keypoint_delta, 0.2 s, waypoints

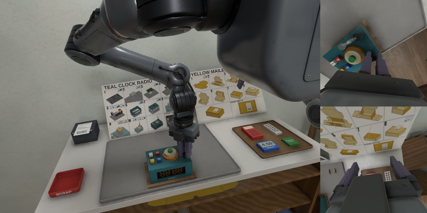R 420 343 909, -8 91 41, 98 0 18, 94. L 46 448 547, 0 100 0, 82 0 -57, 17. Base. Camera 557, -4 42 91, 99 10 0

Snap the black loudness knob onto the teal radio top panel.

R500500500 L500510500486500510514500490 B500500500
